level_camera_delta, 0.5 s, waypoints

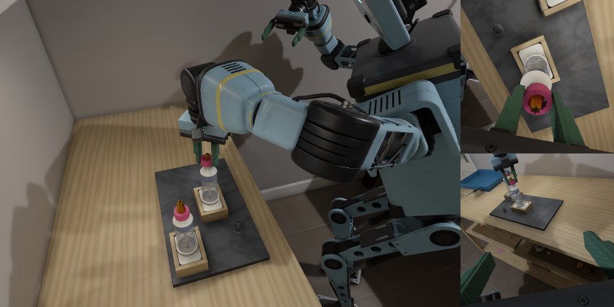R 170 333 1056, -52 44 -73, -81 1 59, 110. L -61 471 562, -1 100 0, -95 -1 32, 31. Camera 662, 0 63 78, 100 1 0

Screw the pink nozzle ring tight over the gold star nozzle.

R498500500500500500500 L499504498500500500489
